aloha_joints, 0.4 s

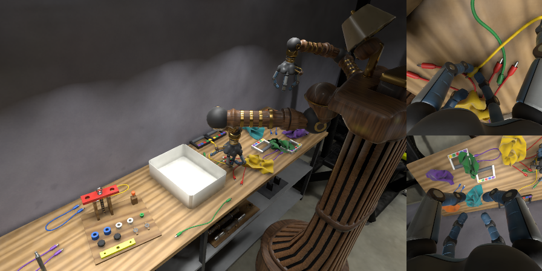R joints 42 102 -71 118 106 -103 41, 561 -130 483, 5 -6 -100, 79 61 1, 60, tips 0 -40 179, 40 0 179, 0 39 179, -39 0 179. L joints 55 90 -128 116 70 -56 -89, 538 292 25, 1 0 -100, 92 40 0, 163, tips 0 148 155, 15 0 178, 0 -34 132, -13 0 177. Torso joints 397. Base. Camera -479 1331 1170, 66 -52 -54, -59 -81 5
[0.959, 1.567, -2.231, 2.026, 1.229, -0.983, -1.555, 0.83, 0.000, 0.148, 0.155, 0.015, 0.000, 0.178, 0.000, -0.034, 0.132, -0.013, 0.000, 0.177, 0.738, 1.776, -1.243, 2.062, 1.843, -1.799, 0.717, 0.31, 0.000, -0.040, 0.179, 0.040, 0.000, 0.179, 0.000, 0.039, 0.179, -0.039, 0.000, 0.179, 0.397, 0.000, 0.000, 0.000]

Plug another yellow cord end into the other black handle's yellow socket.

[0.939, 1.587, -2.140, 1.998, 1.320, -1.043, -1.285, 0.83, 0.000, 0.148, 0.154, 0.001, 0.000, 0.170, 0.000, -0.034, 0.132, 0.001, 0.000, 0.169, 0.738, 1.777, -1.243, 2.060, 1.844, -1.800, 0.716, 0.31, 0.000, -0.040, 0.178, 0.040, 0.000, 0.179, 0.000, 0.039, 0.178, -0.040, 0.000, 0.179, 0.396, 0.000, 0.000, 0.000]
